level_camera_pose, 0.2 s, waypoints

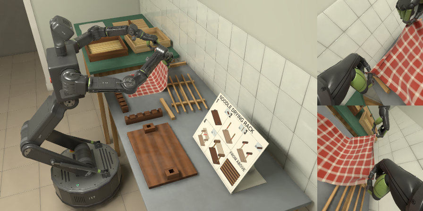R 38 991 1805, 35 93 12, -9 -9 99, 0, tips 17 35 106, 20 49 107, 7 45 63, -10 43 56, -22 42 51. L -49 982 2061, 36 93 0, -93 35 13, 0, tips 17 -37 106, 19 -51 108, 6 -45 63, -10 -43 56, -22 -42 51. Base. Camera 1166, -2 59 81, 100 3 0
R509748701535593512491491599000t500500500i500500500m500500500r500500500l500500500 L488746765536593500407535513000t500500500i500500500m500500500r500500500l500500500 B500500500

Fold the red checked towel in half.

Rt501508496i502492495 L488746765536593500407535513001t501491496i502509495m500500501l501501500
